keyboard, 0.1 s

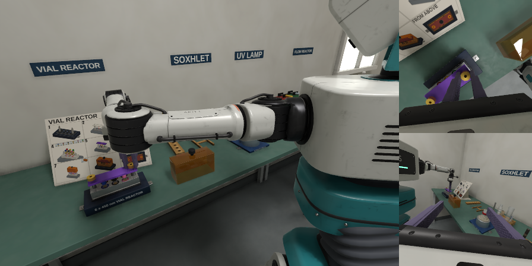R 560 246 751, -99 7 8, 8 -3 100, 128. L -287 391 605, 0 100 0, 100 0 0, 26. Base. Camera 1331, -2 41 91, 100 5 0

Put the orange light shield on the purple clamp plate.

L> e9 x7
